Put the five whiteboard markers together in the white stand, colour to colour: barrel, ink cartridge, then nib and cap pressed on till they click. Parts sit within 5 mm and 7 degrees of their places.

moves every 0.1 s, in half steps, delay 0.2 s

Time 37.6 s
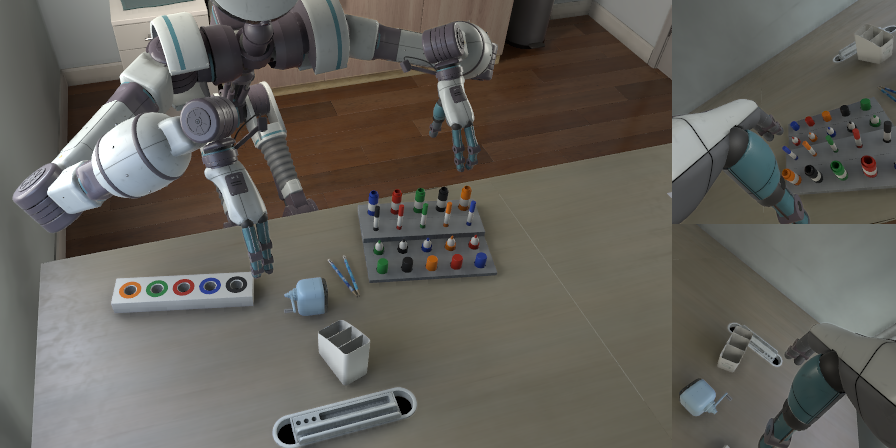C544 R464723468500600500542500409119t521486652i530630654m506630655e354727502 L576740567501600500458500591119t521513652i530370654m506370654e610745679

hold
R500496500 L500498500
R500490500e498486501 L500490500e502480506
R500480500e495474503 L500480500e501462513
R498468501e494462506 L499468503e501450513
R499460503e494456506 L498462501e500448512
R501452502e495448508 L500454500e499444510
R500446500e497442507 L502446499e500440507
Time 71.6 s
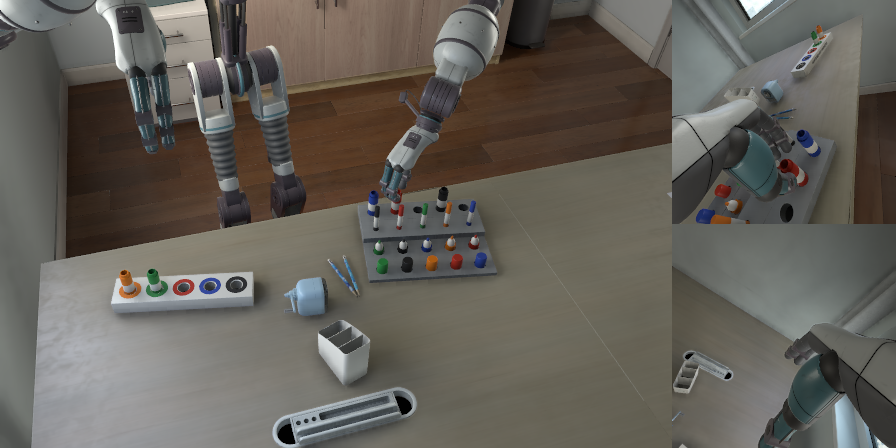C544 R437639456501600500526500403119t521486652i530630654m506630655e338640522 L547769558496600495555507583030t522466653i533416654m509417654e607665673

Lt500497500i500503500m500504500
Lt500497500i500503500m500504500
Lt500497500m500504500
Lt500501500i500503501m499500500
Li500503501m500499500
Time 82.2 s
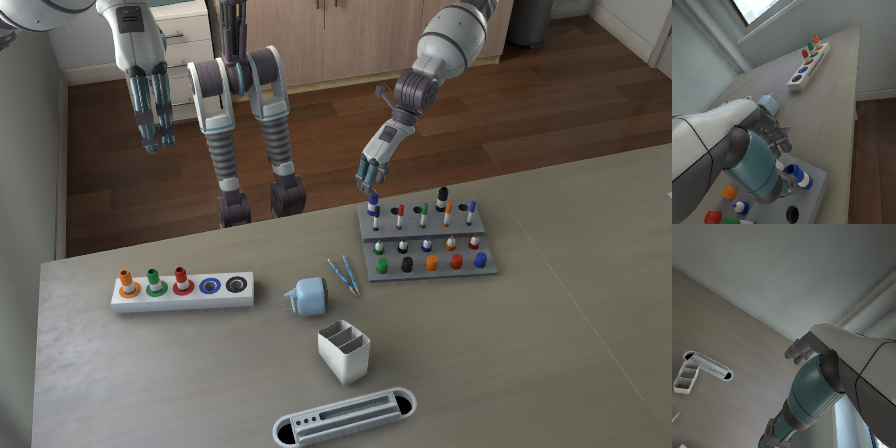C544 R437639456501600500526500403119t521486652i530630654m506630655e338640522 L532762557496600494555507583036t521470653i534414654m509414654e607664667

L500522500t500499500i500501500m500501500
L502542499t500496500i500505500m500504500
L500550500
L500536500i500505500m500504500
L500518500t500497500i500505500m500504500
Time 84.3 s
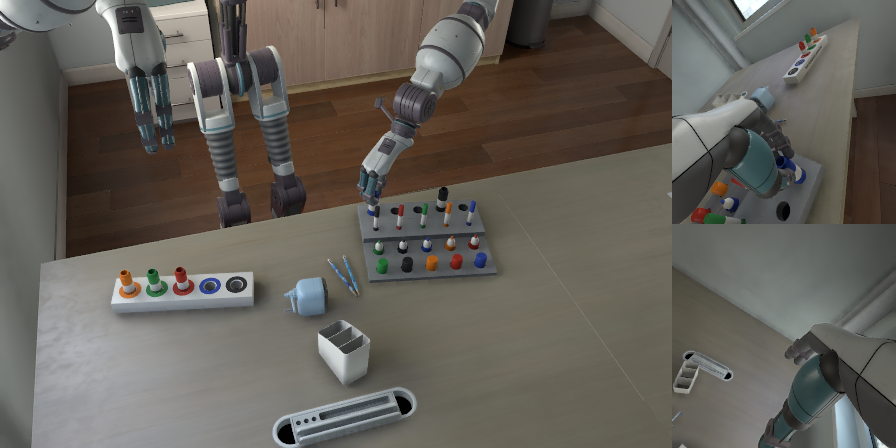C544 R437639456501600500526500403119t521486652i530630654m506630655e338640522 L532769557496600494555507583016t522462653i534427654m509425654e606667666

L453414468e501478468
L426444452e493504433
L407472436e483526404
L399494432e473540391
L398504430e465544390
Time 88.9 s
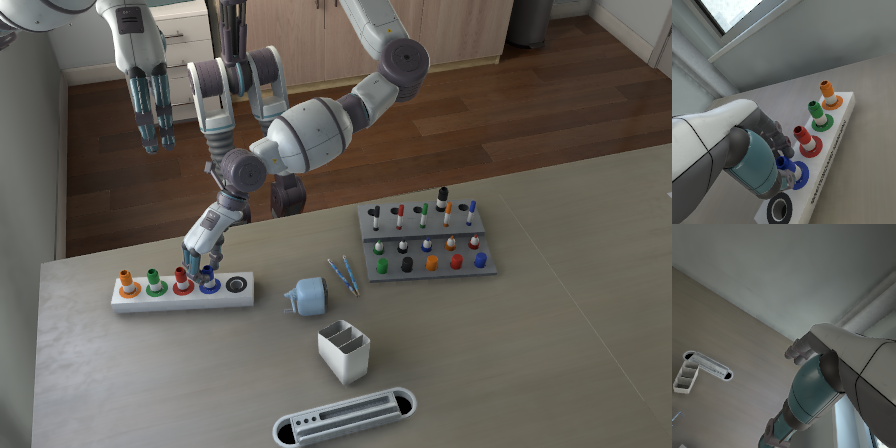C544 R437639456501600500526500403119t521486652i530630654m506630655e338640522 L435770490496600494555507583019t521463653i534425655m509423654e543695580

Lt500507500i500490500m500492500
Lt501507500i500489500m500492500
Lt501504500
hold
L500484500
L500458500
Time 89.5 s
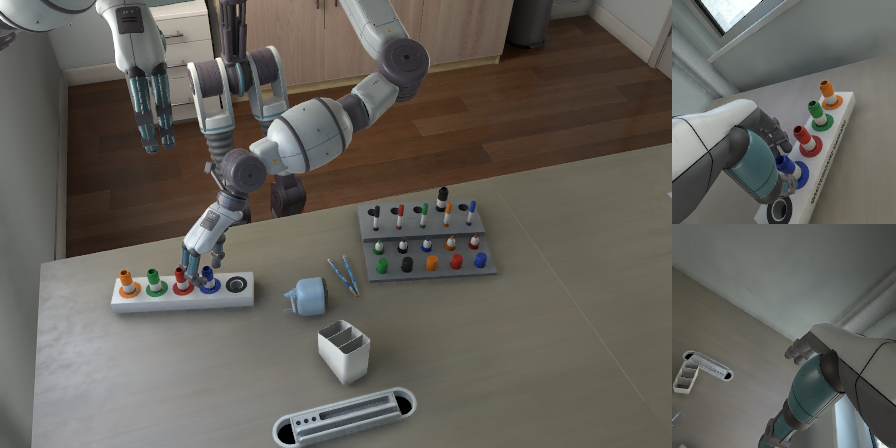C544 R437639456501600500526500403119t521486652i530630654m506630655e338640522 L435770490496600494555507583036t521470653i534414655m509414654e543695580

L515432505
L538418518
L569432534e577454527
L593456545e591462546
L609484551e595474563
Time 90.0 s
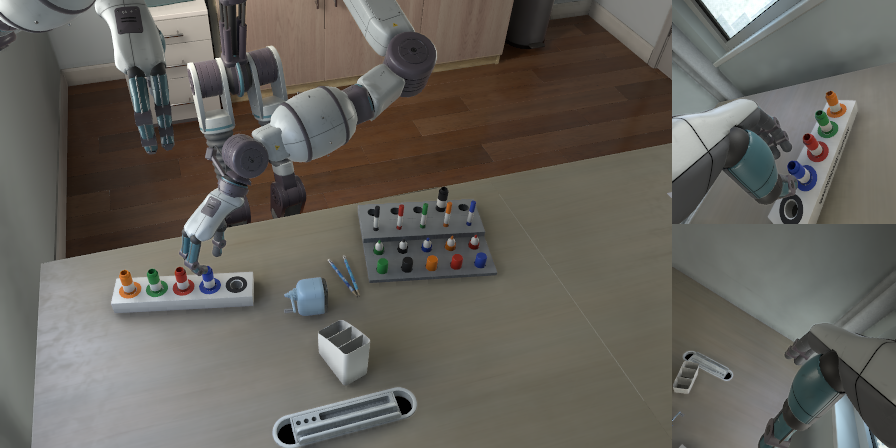C544 R436639455501600500526500403119t521486652i530630654m506630655e338640522 L439757492496600494555507583037t521471653i534413655m509414654e552688582

L614500555e594484573
L614504555e590482577
L612508556e585480581
L611506555
L611506555
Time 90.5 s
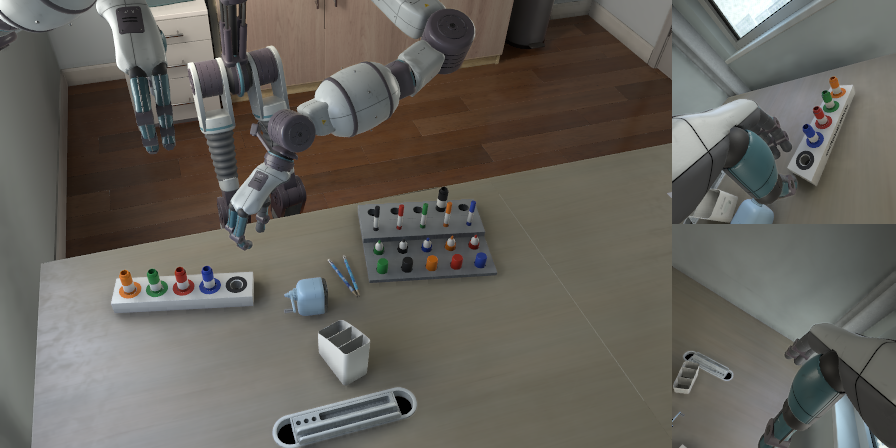C544 R437639456501600500526500403119t521486652i530630654m506630655e338640522 L466753505496600494555507583037t521471653i534413655m509414654e575682600

L614508555
L613506553e566466588
L613506553e562460589
L610504553e556460587
L611506555e551464591
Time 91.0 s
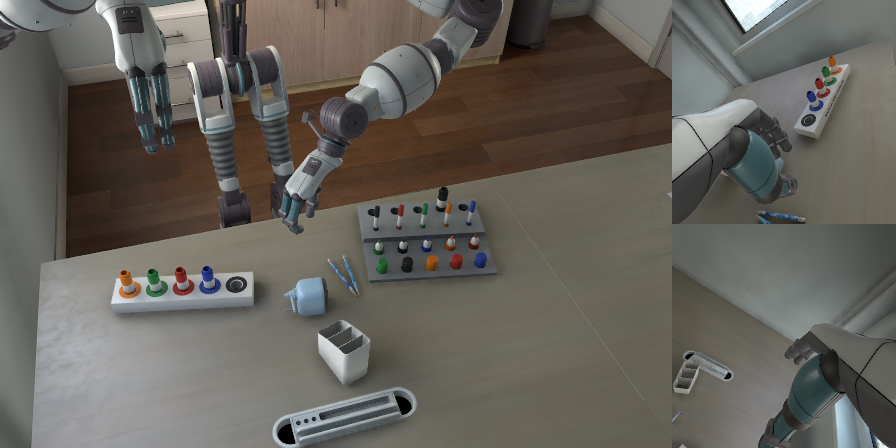C544 R437639456501600500526500403119t521486652i530630654m506630655e338640522 L493754519496600494555507583037t521471653i534413655m509414654e593676623

L610504553e544462591
L613504553e540460591
L612504552e533460588
L611508555e527464587
L612504552e523466587
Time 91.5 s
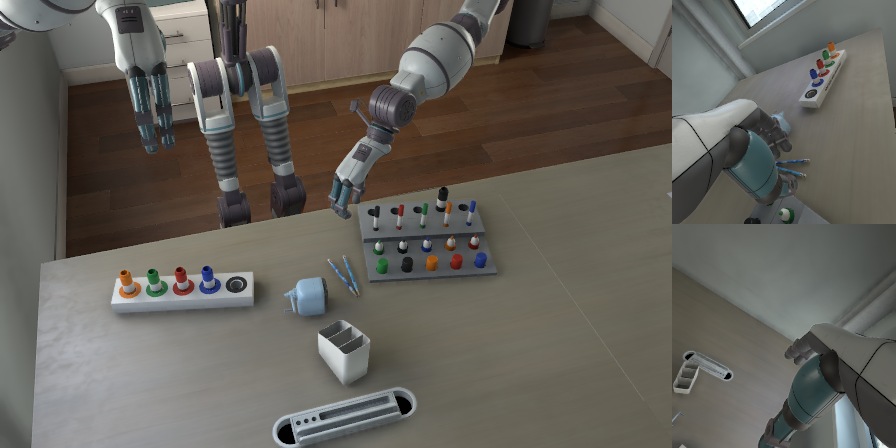C544 R437638456501600500526500403119t521486652i530630654m506630655e338640522 L521755533496600494555507583037t521471653i534413655m509414654e603666646

L611504555e517468586
L611508555e514474584
L612506552e510478582
L611506555e505484578
L610508553e503490574
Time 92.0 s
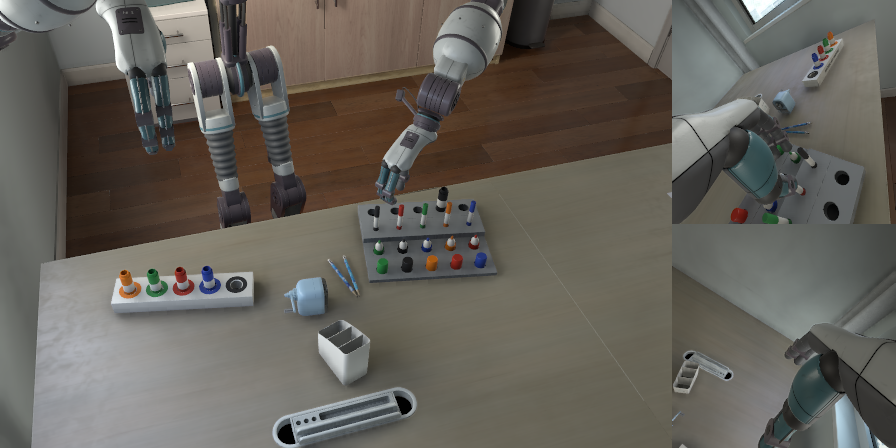C544 R437638456501600500526500403119t521486652i530630654m506630655e338640522 L549757547496600494555507583037t521471653i534413655m509414654e608659668

L608510549e500492567
L589518543e498498549
L563522531e498500530
L534520516
hold
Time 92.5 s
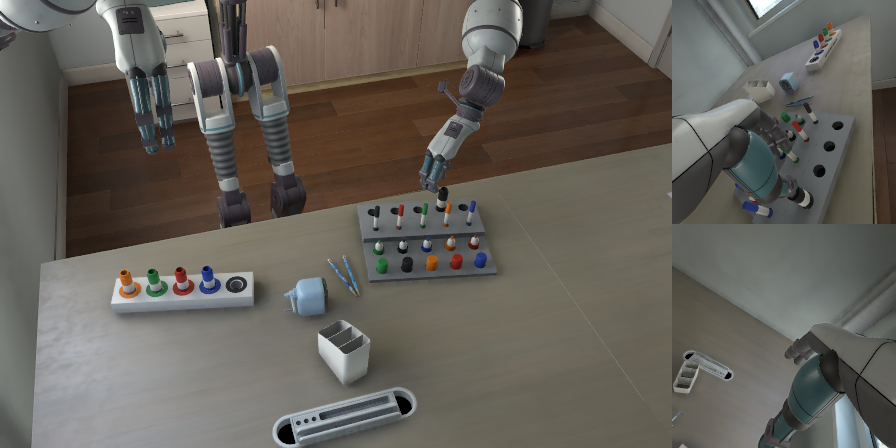C544 R437638456501600500526500403119t521486652i530630654m506630655e338640522 L574759560496600494555507583037t521471653i534413655m509414654e607658683

hold
hold
L500500500
L501504502t500499500i499502500
L503522501t500495500i499505500m500504500
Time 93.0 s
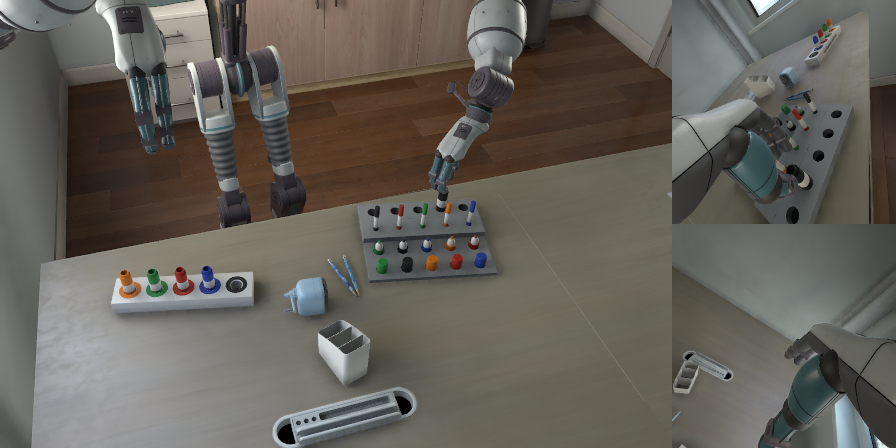C544 R437639456501600500526500403119t521486652i530630654m506630655e338640522 L577761561496600494555507583037t521471653i534413655m509414654e607658683

L503542501i500505500
L500548500i500505500m500504500
L500538500t500497500i500505500m500504500
L500520500i500505500m500504501
Lt500497501i500505500m500504501
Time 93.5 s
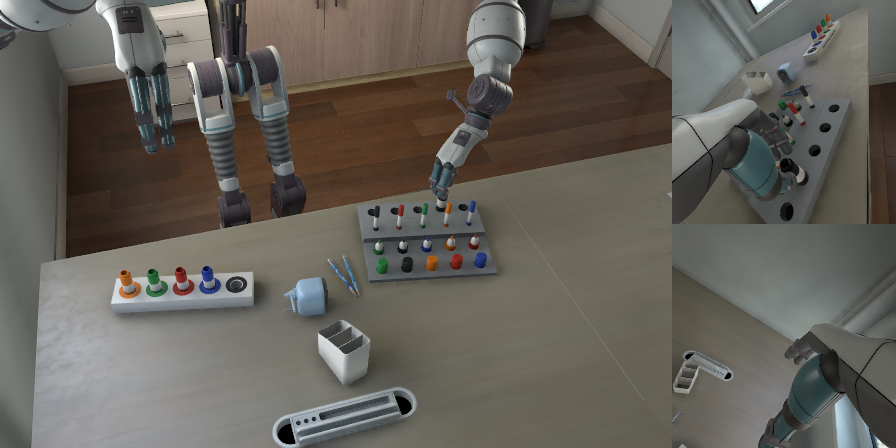C544 R437639456501600500526500403119t521486652i530630654m506630655e338640522 L577769562496600495555507583027t522466653i534420655m509418654e607661681

Lt500497500i500505500m500505500
Lt500496500i500505500m500506500
Lt500499500i500501500m500506500
Lt500494499i499502499m500501499
Lt501488497i499504498m500502498
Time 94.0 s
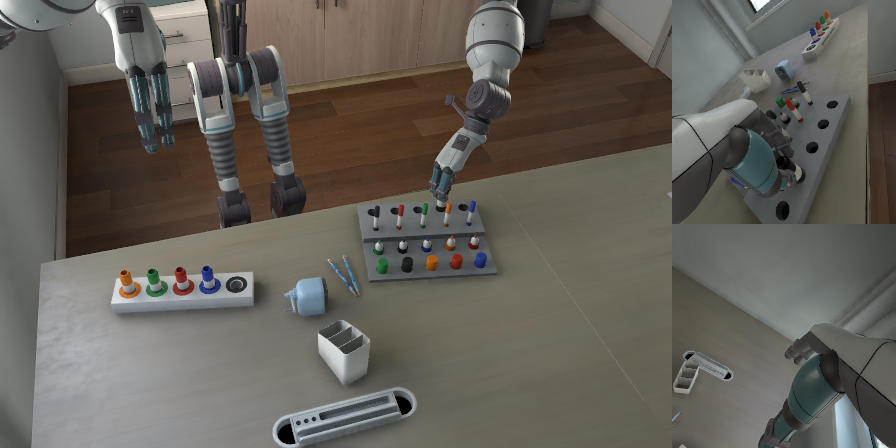C544 R437638456501600500526500403119t521486652i530630654m506630655e338640522 L577770562496600494555507583018t522464654i534426655m509425655e607662681

hold
Li499505498m500504498
Lt500489497i499507498m500506497
hold
hold
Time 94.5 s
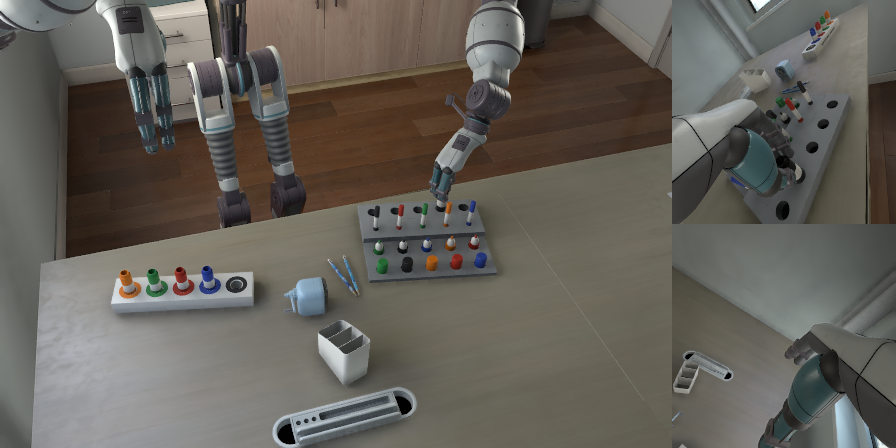C544 R437639456501600500526500403119t521486652i530630654m506630655e338640522 L577770562496600495555507583016t522461653i533426654m509424655e607662681

L500474500t500488497
L500446500
L502412499t501487496i499507498
L494398499m499506498e503460527
L481392489t501486496e504462517
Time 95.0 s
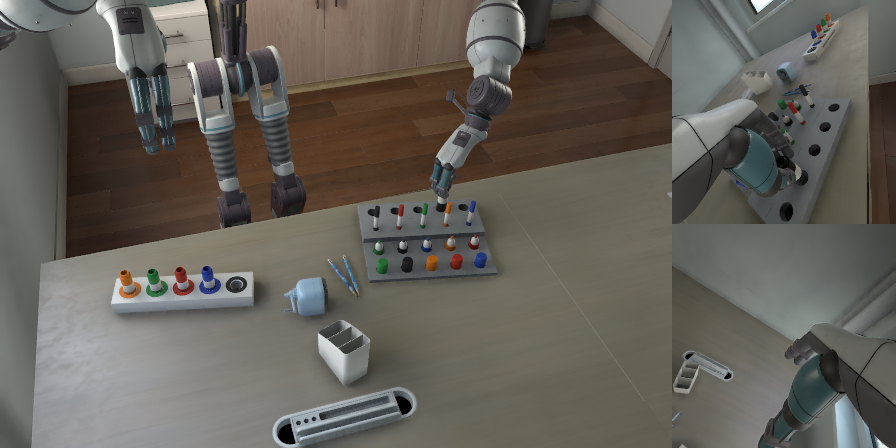C544 R437638455501600500526500403119t521486652i530630654m506630655e338640522 L577764562496600494555507583016t522462653i534427654m509425654e607658684

L459404477t501485496m500507498e503472498
L433438462e504488473
L411466450t501486496e504498447
L398492445i498508498m499507497e503508427
L395502444e500512419
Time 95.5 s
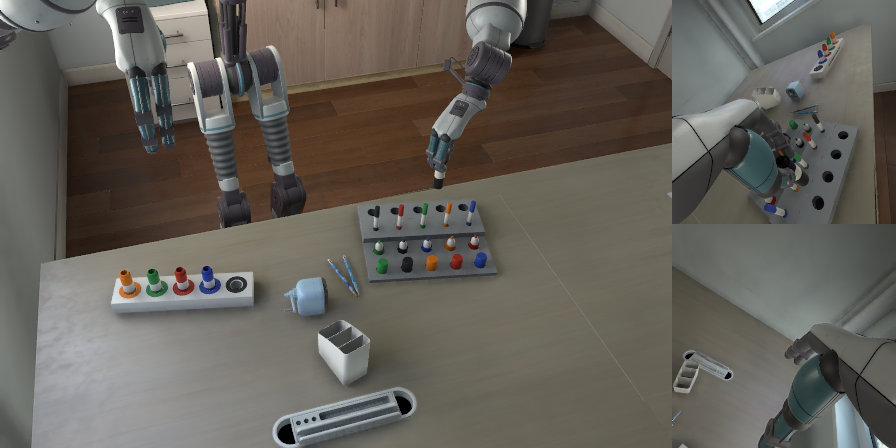C544 R437638456501600500526500403119t521486652i530630654m506630655e338640522 L567742556496600494555507583016t522461653i534426655m509425655e608653681

L396506446e497514414
L396508446e493516412
L396508446e490516407
L396506446
L396508446
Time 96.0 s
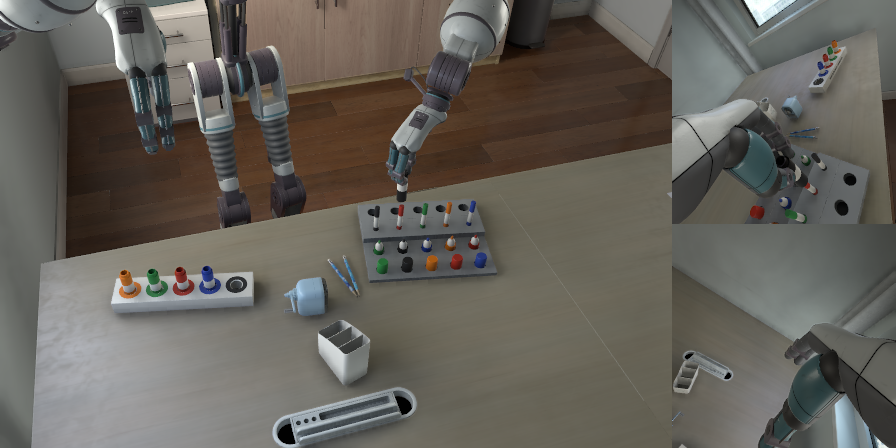C544 R437639456500600500526500403119t521486652i530630654m506630655e338640522 L542743542496600495555506583015t522461653i533426655m509425655e607656659

L398506445
L398508445
L396510446e464530404
L396508446e459528403
L396506446e454528406
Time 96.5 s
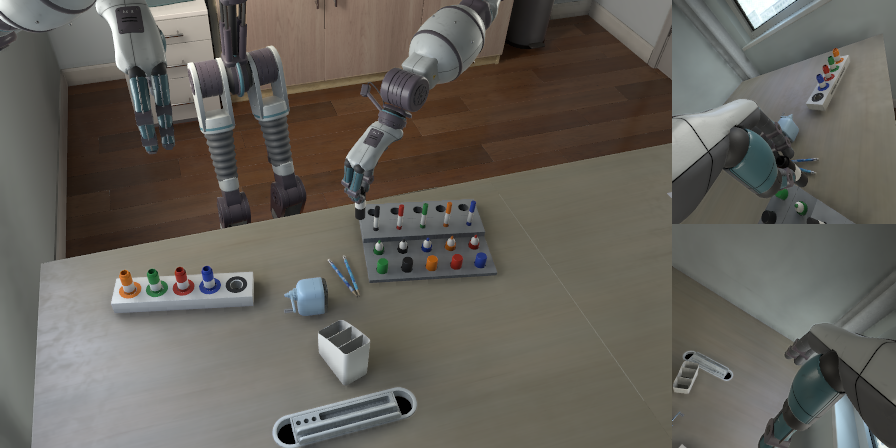C544 R437639456500600500526500403119t521486652i530630654m506630655e338640522 L516745528496600495555506583015t522461653i533426655m509425654e601664635

L396508446e449534409
L398508445e444532410
L396508446e440532410
L396508446e435530413
L396508446e430530417
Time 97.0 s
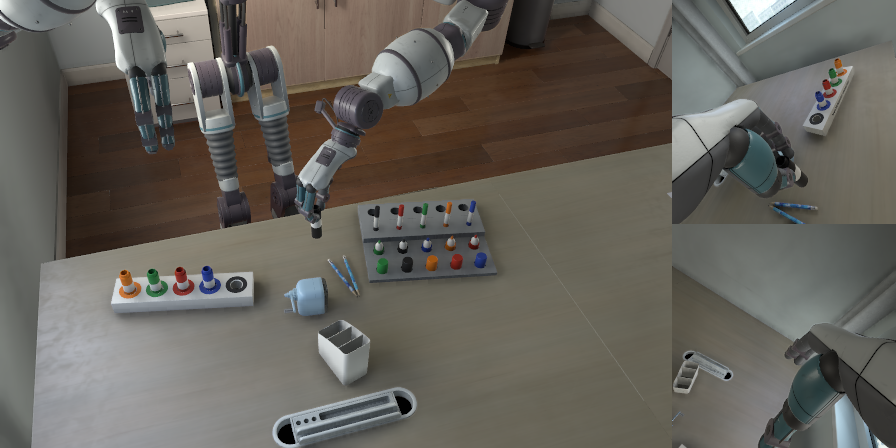C544 R437639456500600500526500403119t521486652i530630654m506630655e338640522 L490747513496600495555506583015t522461653i533426655m509425654e588671611

L398506445e426526422
L399510446e422526424
L399514446e419526429
L406530451e419532438
L420544457e424536452
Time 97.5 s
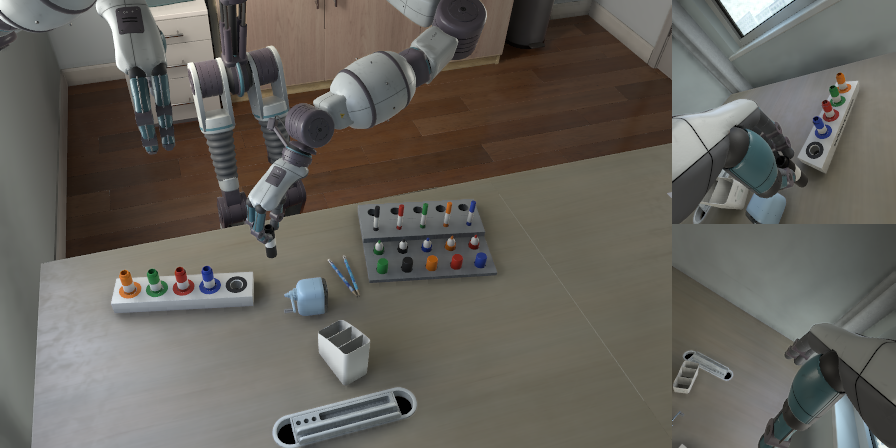C544 R437638456500600500526500403119t521486652i530630654m506630655e338640522 L465749499496600495555506583015t522461653i533426655m509425654e569677590

L449550473
L475542487
L496528498
hold
hold
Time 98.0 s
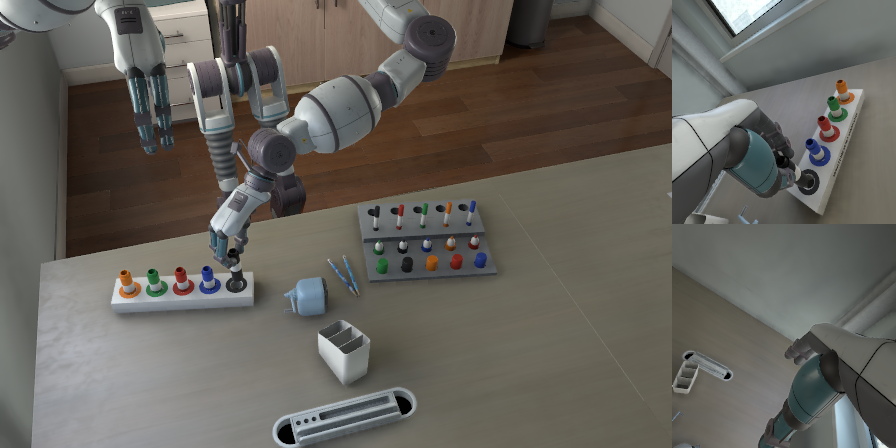C544 R437639455501600500526500403119t521486652i530630654m506630655e338640522 L450759491496600495555506583015t522461653i533426655m509425654e556684583

hold
hold
L497504499501500502500
L494508499502500503500
L494514499502500503500
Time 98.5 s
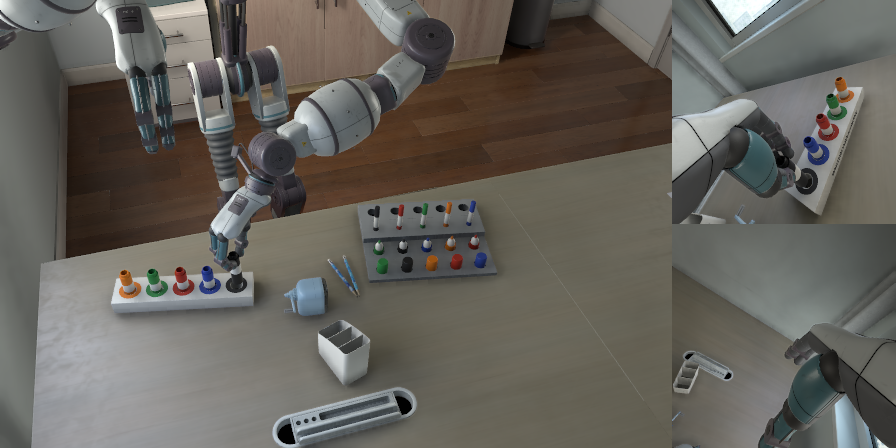C544 R437639456501600500526500403119t521486652i530630654m506630655e338640522 L450760491496600494555507583015t522461653i533426655m509425654e556685584

L497518499
L500522500
L500526500
L500530500
L500532500
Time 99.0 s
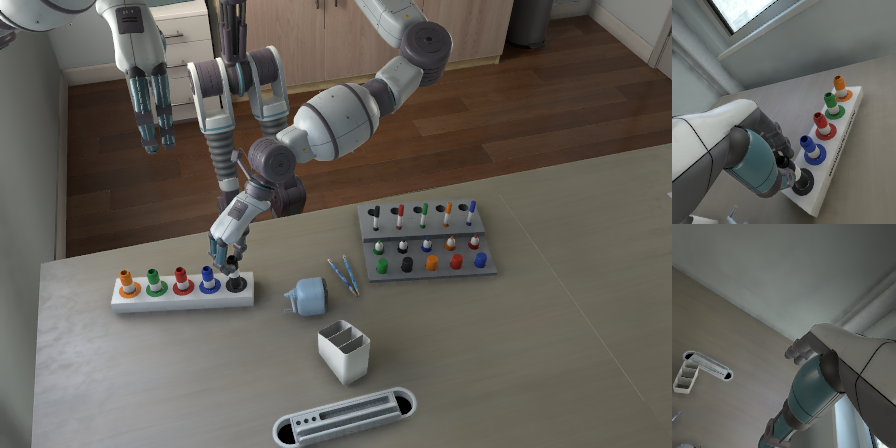C544 R437639456501600500526500403119t521486652i530630654m506630655e338640522 L449764491495600496555507583015t522461653i533426655m509425654e555688584

L500528500e496510500
L500520500
hold
L500504500
hold
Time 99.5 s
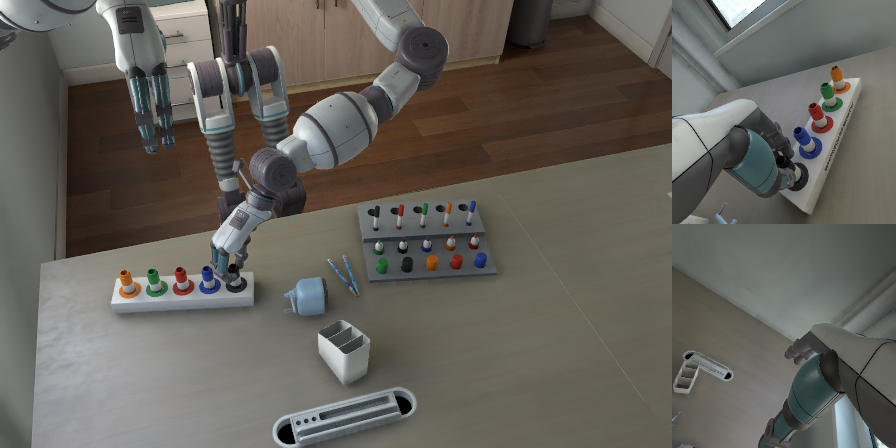C544 R437639456501600500526500403119t521486652i530630654m506630655e338640522 L449770491494600496555507583015t522461653i533427655m509425654e554690584

hold
hold
L500500500t500493499i499504499m500503499
Lt500501500i500501500m500501500
Li500499500m500499500
hold
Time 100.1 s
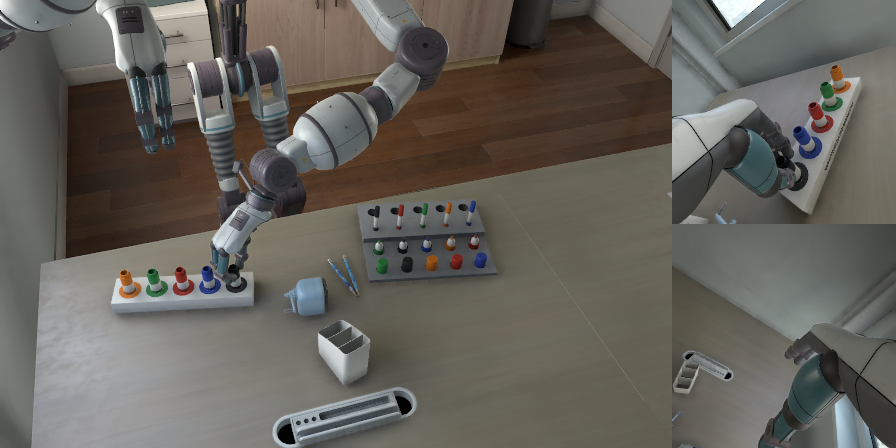C544 R437639456501600500526500403119t521486652i530630654m506630655e338640522 L449770491494600495555507583017t521463653i533426655m509425655e554690584

Lt500500499i500499500m500498500
Lt500501500i500498500
Lt500505500i500494500m500495500
Lt500508500i500489499m500492500
Lm500492500
Lt500503500
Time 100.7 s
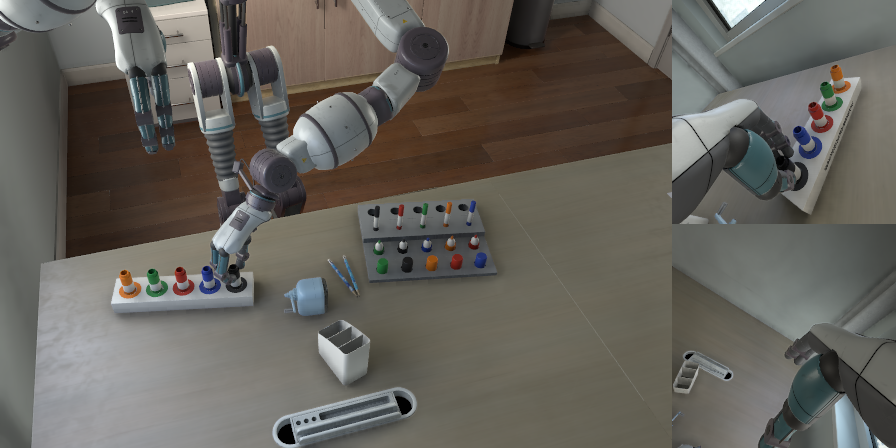C544 R437639456501600500526500403119t521486652i530630654m506630655e338640522 L449770491494600496555507583026t521466653i534421655m509420655e554690584

hold
L500486500t500494500i500504500m500505500
L500462500
L512434504i500504500m500505500
L533418514t500499500i500501500m500501500e544448510
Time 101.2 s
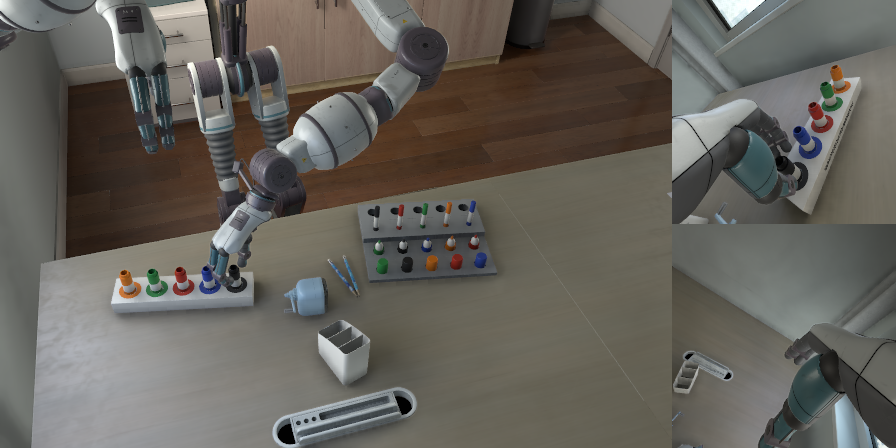C544 R437639456501600500526500403119t521486652i530630654m506630655e338640522 L449769491494600495555507583032t521468653i534416654m509417655e555689584

L563426524t500495499i500502500m500503499e565446527
L589450535t500499500m501501500e578454547
L606480543t500498500m500502500e583470563
L612496545t501494499i500504499m500504499e581476571
L612502545t500501500i500501500m500500499e576476574
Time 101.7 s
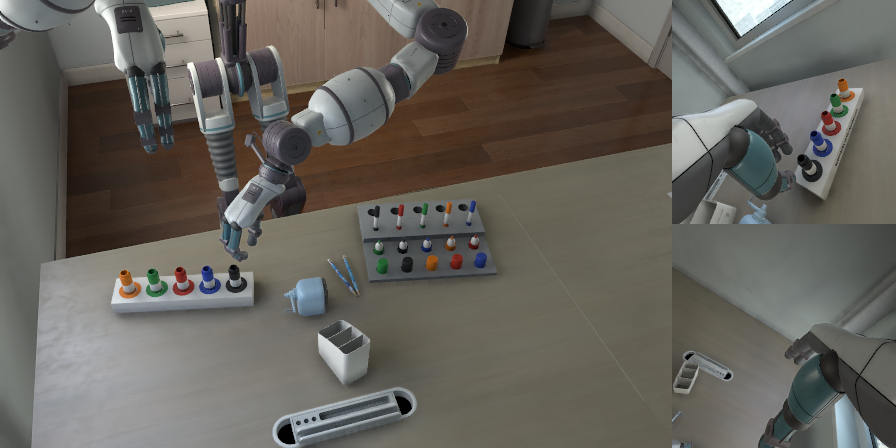C544 R437639456501600500526500403119t521486652i530630654m506630655e338640522 L463753497495600495555507583023t521463653i534419654m509421654e570678593

L612504545m500498500e573476577
L612504545e567474578
L612504545502500499500t500501501e561472577
L611502543i500499500e558470579
L612504545e553470578
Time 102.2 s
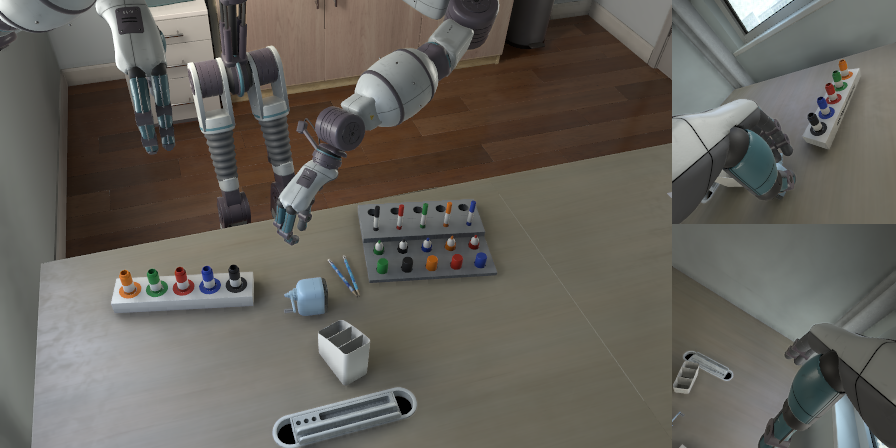C544 R437639456501600500526500403119t521486652i530630654m506630655e338640522 L490753508495600495555507583023t521464653i534421654m509420654e588673613

L611506543e549470580
L611502543e542468580
L610506546e538470581
L612504545499500498500e535472580
L612506545
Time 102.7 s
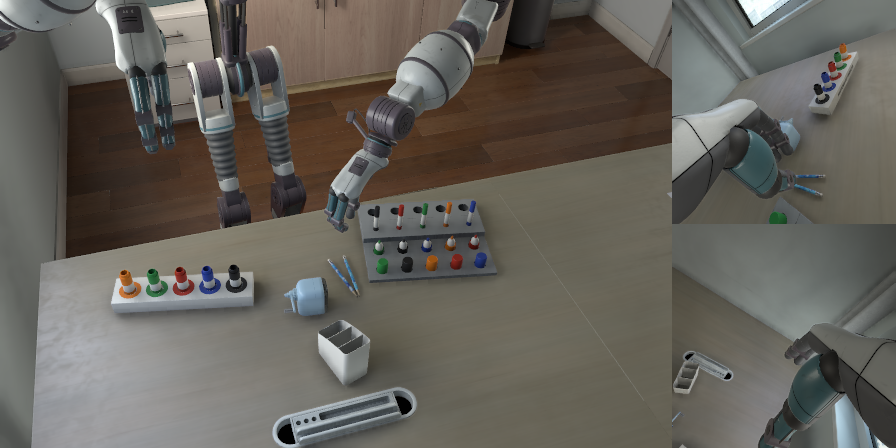C544 R437638456501600500526500403119t521486652i530630654m506630655e338640522 L518754520495600495555507583024t521464653i534420654m509420654e600665633

L611504543
L612502542
L611504543e518486572
L611506543e514488570
L611504543e510492567
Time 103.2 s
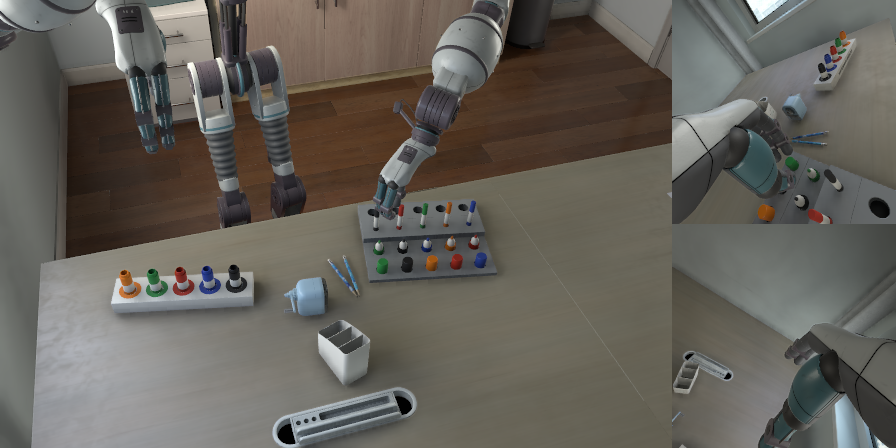C544 R437638456501600500526500403119t521486652i530630654m506630655e338640522 L546755531495600494555507583024t522464653i534420654m509420654e606661653

L609506544e506498565
L605512544502500499500e505500556
L587518535
L562522522
L534518512
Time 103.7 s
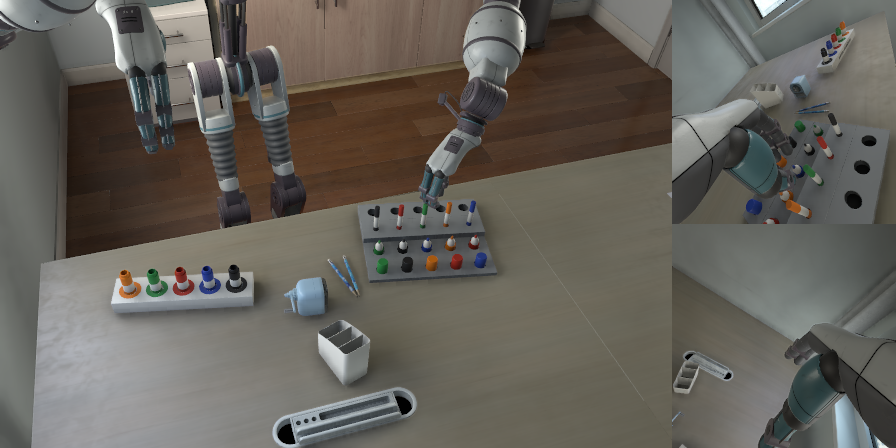C544 R437639456501600500526500403119t521486652i530630654m506630655e338640522 L573756543495600494555507583024t522464653i534420654m509420654e607660668

hold
hold
L499500498
hold
L500502500
